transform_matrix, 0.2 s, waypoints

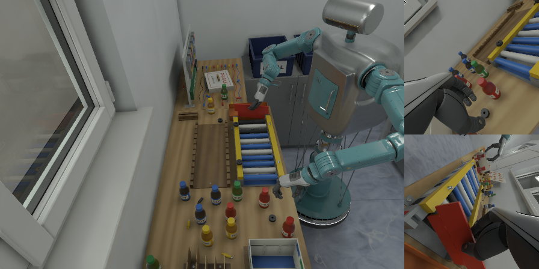R 433 -155 113, 46 -23 -86, 48 88 3, 2, tips 16 37 124, 22 53 126, 5 54 125. L 517 448 133, 0 0 -100, -92 38 0, 34, tips 15 -22 124, 21 -71 125, 4 -71 125. Base. Camera 893 1008 1013, -11 -75 -65, -97 22 -9
right matrix: -0.744 0.483 0.461 0.433 0.427 0.875 -0.227 -0.155 -0.513 0.028 -0.858 0.113; gripper: 0.002; thumb: 0.016 0.037 0.124; index: 0.022 0.053 0.126; middle: 0.005 0.054 0.125
left matrix: -0.384 -0.923 -0.001 0.517 -0.923 0.384 -0.001 0.448 0.001 0.001 -1.000 0.133; gripper: 0.034; thumb: 0.015 -0.022 0.124; index: 0.021 -0.071 0.125; middle: 0.004 -0.071 0.125
base: 0.000 0.000 0.000

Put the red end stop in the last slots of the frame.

right matrix: -0.757 0.456 0.468 0.433 0.404 0.889 -0.213 -0.156 -0.514 0.028 -0.858 0.107; gripper: 0.000; thumb: 0.017 0.047 0.121; index: 0.021 0.047 0.123; middle: 0.004 0.051 0.124
left middle: 0.004 -0.070 0.125
